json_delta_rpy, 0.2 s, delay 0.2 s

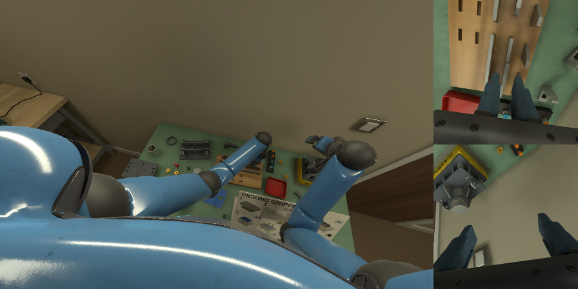R 500 -290 384, 61 -10 -79, 38 91 18, 94. L 518 -77 109, 0 1 -100, 100 7 0, 21. Base. Camera 96 18 902, 51 14 -85, 27 -96 0

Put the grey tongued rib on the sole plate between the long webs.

{}
